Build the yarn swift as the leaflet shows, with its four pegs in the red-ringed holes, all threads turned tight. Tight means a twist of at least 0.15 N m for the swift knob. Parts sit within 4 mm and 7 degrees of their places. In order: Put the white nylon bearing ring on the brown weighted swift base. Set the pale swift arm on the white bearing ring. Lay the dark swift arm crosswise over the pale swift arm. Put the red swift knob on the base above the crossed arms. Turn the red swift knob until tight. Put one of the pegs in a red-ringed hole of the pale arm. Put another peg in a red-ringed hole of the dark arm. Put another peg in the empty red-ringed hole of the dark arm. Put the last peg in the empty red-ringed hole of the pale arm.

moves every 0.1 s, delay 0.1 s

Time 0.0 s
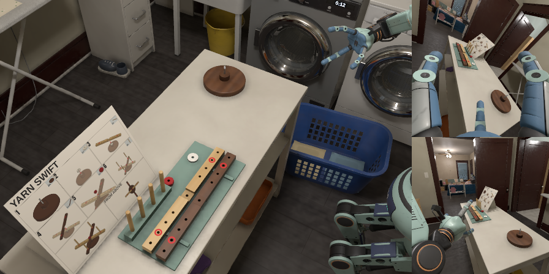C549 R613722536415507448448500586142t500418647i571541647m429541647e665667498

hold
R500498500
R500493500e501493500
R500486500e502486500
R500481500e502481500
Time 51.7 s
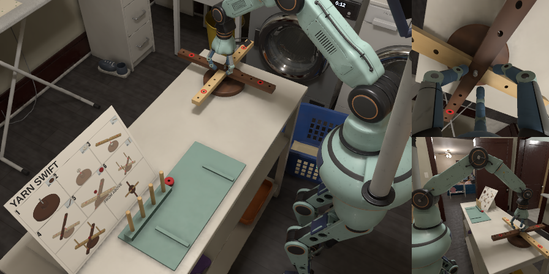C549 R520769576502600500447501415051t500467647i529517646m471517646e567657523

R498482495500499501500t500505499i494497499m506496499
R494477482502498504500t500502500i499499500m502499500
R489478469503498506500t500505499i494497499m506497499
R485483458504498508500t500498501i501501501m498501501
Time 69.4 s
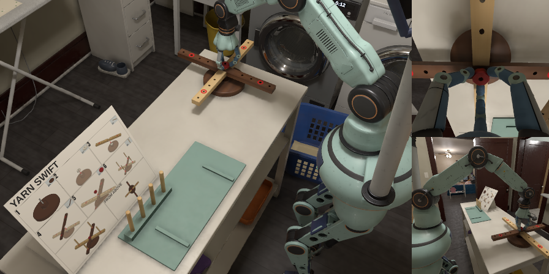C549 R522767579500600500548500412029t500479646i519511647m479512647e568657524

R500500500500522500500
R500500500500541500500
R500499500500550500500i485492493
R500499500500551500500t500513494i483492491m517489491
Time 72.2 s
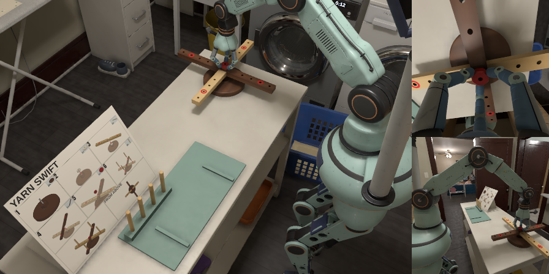C549 R521768579500600499600500509027t500479646i518511646m480510647e568657524

R501500501501551500500
R501500501500548500500i482491491
R500500500500529500500
R500500500500510499500
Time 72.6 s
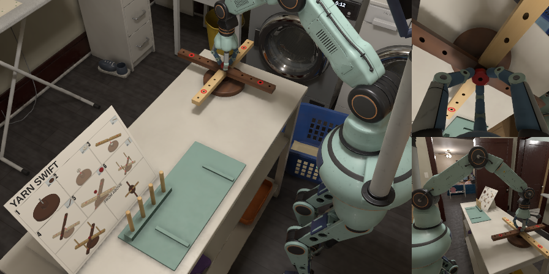C549 R522768579500600500583500445027t500480646i518511646m480511647e568657524

hold
hold
Rt500511495i486493494m515491493
R500499500500496500500t500504498i495497498m505497498
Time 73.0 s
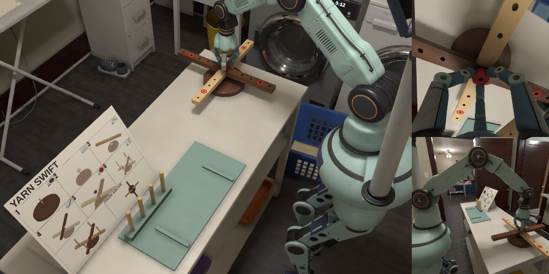C549 R522768579501600500578500438027t500480646i518511646m480511647e568657524

R500499500500478500500t500499500i501500500m499500500
R501500500500459500500t500497500i503501500m497502500
R500500500500450500500t500495500i504502500m496503500
R500500500500449500500t500494500i506503500m496504500
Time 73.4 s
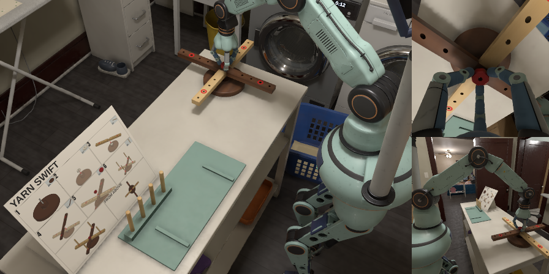C549 R522768579500600500597500476033t500477647i520512646m477512647e568657524

R500500500500449500500t500494500i504502500m498502500
R500500500500449500500t500497500
R500500500500449500500m501500499
R500500500500449500500t500501500
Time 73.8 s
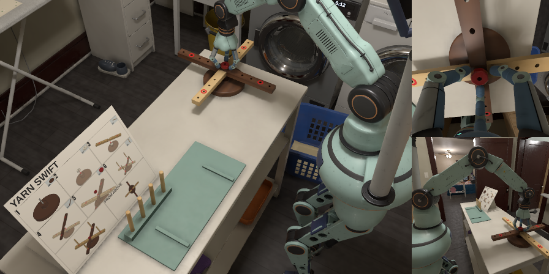C549 R522768579500600500586499551042t500471647i525514647m474515647e568657524

R500500500500448500500
R500500500500449500500
R500500500500448500500
R500500500500448500500
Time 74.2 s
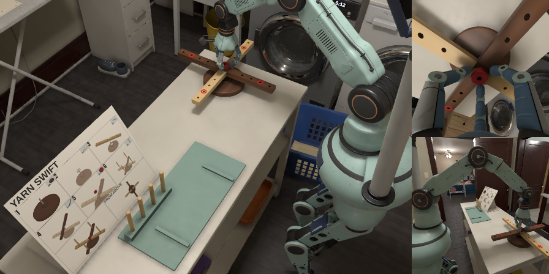C549 R522768579500600501525499597041t500472647i525514647m475514646e568657524

R500500500500448500500
R500500500500449499500
R500500500500449499500
R500500500499448500500
